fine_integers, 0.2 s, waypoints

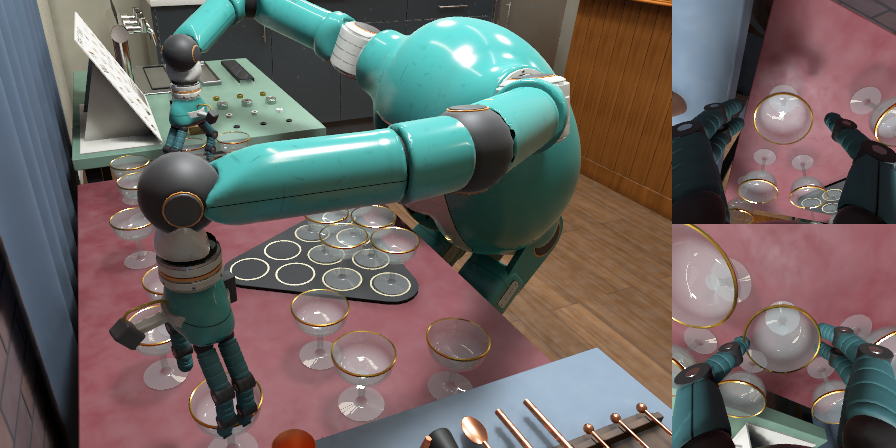R 452 -345 813, 0 1 -100, 91 42 0, 73, tips 0 -47 145, 12 43 147, -12 42 147. L 681 324 841, 0 0 -100, 12 -99 0, 91, tips 0 55 145, 12 -54 146, -12 -53 147. Base. Camera 803 760 1290, -48 -73 -49, -84 54 1
45179,-34477,81286,-16934,-26442,-109,7275,0,-4740,14549,1152,4260,14665,-1152,4230,14672,68076,32429,84131,-31336,-1959,-34,9136,0,5485,14523,1152,-5376,14648,-1152,-5347,14650,0,0,0

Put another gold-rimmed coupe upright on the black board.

45119,-34126,83308,-16821,-26520,-122,5711,0,-3855,14547,1152,3430,14655,-1151,3416,14661,68072,32436,84137,-31337,-1960,-36,9187,0,5492,14523,1152,-5414,14645,-1152,-5384,14647,2,0,0
